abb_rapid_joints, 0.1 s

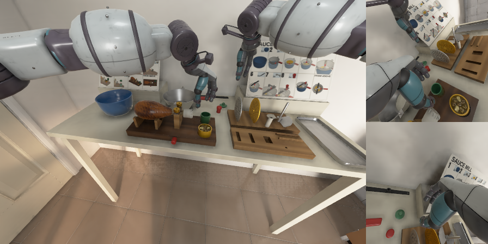R joints 144 41 -93 81 66 -92 74, 922 -302 212, -1 0 -100, 79 -61 0, 50, tips 22 23 153, 34 92 155, 9 96 154. L joints 140 29 -91 102 84 -61 35, 753 -94 149, -2 -2 -100, -74 67 0, 62, tips 21 -16 153, 34 -99 155, 9 -99 154. Torso joints 279. Base. Head 0 36. Camera 266 -1 393, 80 0 -60, 0 -100 0
T_ROB_R: MoveAbsJ [143.8,41.2,-93.4,80.9,65.8,-91.5,74.3], vmax, fine, tool0;
T_ROB_R: g_MoveTo 50.4;
T_ROB_R: Set_thumb [21.6,22.9,153.2];
T_ROB_R: Set_index [33.6,91.6,154.7];
T_ROB_R: Set_middle [8.6,95.9,154.4];
T_ROB_L: MoveAbsJ [140.2,29.4,-91.2,101.8,84.0,-60.9,35.4], vmax, fine, tool0;
T_ROB_L: g_MoveTo 62.4;
T_ROB_L: Set_thumb [20.9,-16.3,153.0];
T_ROB_L: Set_index [33.5,-98.9,154.7];
T_ROB_L: Set_middle [9.3,-99.4,154.4];
Set_torso [279.2];
Set_base [0.0,0.0,0.0];
Set_head [0.0,36.5];

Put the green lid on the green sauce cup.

T_ROB_R: MoveAbsJ [141.5,39.5,-93.3,80.2,65.2,-87.0,71.9], vmax, fine, tool0;
T_ROB_R: g_MoveTo 35.3;
T_ROB_R: Set_thumb [21.6,31.0,153.2];
T_ROB_R: Set_index [33.6,86.3,154.7];
T_ROB_R: Set_middle [8.6,84.9,154.4];
T_ROB_L: MoveAbsJ [143.6,34.7,-91.0,105.5,84.6,-64.7,40.1], vmax, fine, tool0;
T_ROB_L: Set_thumb [21.0,-16.3,153.0];
T_ROB_L: Set_index [33.6,-99.2,154.7];
T_ROB_L: Set_middle [9.3,-99.1,154.4];
Set_base [0.1,0.0,0.0];
